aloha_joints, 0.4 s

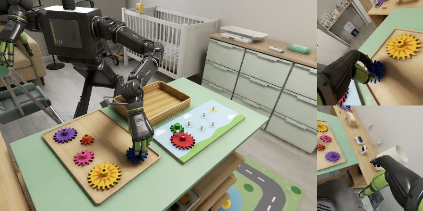R joints 106 19 -78 112 -107 102 -91, 426 -13 284, 0 0 -100, 100 0 0, 96, tips 15 -12 123, 21 106 124, 4 106 125, -13 107 122, -28 104 102. L joints 68 63 -75 72 54 -57 55, 580 509 49, 1 -1 -100, -81 -58 0, 15, tips 15 -31 124, 24 -61 125, 6 -61 125, -10 -40 60, -21 -40 54. Torso joints 357. Camera 1101 660 605, -82 -13 -55, -18 98 5
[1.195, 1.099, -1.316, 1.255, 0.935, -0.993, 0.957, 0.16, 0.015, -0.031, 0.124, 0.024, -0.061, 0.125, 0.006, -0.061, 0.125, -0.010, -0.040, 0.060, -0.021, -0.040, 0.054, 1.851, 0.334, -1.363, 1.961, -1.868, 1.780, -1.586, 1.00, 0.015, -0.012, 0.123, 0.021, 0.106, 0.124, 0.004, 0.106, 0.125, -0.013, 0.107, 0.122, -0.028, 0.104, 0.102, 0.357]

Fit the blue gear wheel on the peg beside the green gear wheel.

[1.318, 1.200, -1.302, 1.353, 1.012, -1.116, 0.878, 0.01, 0.017, -0.051, 0.116, 0.022, -0.051, 0.122, 0.005, -0.051, 0.121, -0.010, -0.040, 0.057, -0.021, -0.041, 0.051, 1.853, 0.333, -1.361, 1.959, -1.866, 1.781, -1.587, 1.00, 0.015, -0.012, 0.123, 0.021, 0.106, 0.124, 0.004, 0.106, 0.125, -0.013, 0.107, 0.122, -0.028, 0.104, 0.102, 0.356]
